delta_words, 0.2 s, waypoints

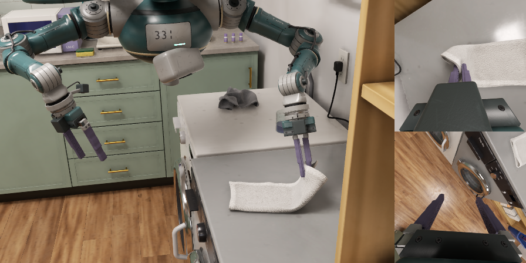R -294 522 1071, 33 94 10, 77 -20 -60, 80. L 259 579 1045, 12 90 -43, -98 18 11, 7. Camera 661, -1 40 92, 100 4 0

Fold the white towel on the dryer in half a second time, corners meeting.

R right 0 L left 34 up 19 away 3 tipnear 1 tipright 10 close 1
